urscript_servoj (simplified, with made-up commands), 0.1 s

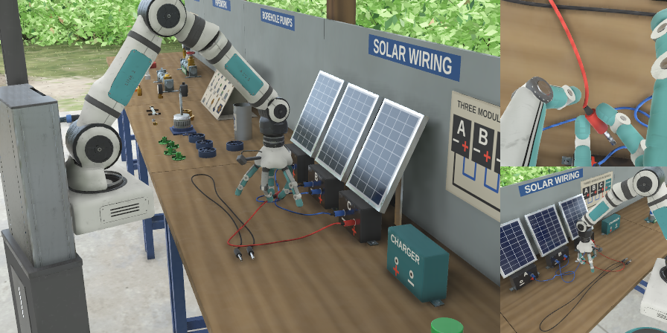R joints 6 27 110 -1 44 -33, 549 -52 66, -4 -1 -100, 88 47 -4, 26, tips 0 -18 145, 98 -32 141, 14 17 145, -14 17 145, -98 -32 140. Torso joints 679. Base. Camera -403 -1512 719, 49 82 -31, 85 -52 -3
servoj([0.0999, 0.4791, 1.9232, -0.0197, 0.7720, -0.5763])
rq_move(214)
set_thumb([0.000, -0.018, 0.145])
set_index([0.098, -0.032, 0.141])
set_middle([0.014, 0.017, 0.145])
set_ring([-0.014, 0.017, 0.145])
set_little([-0.098, -0.032, 0.140])
set_torso([0.679])
set_base([0.000, 0.000, 0.0000])

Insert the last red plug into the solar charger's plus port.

servoj([0.2088, 0.4544, 1.9659, -0.0289, 0.7529, -0.5793])
rq_move(217)
set_index([0.098, -0.032, 0.140])
set_middle([0.012, 0.017, 0.146])
set_ring([-0.012, 0.016, 0.144])
set_little([-0.099, -0.032, 0.140])
